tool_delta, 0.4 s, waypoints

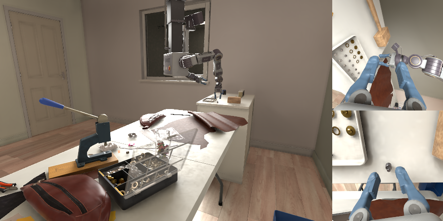R 511 307 1833, 0 100 0, 97 0 -24, 28. L 429 173 2061, 74 33 -59, -1 -87 -50, 30. Base. Camera 363, 0 23 97, 100 1 0

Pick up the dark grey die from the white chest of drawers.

R500500501500500500500 L486520474469524455500 B500500500
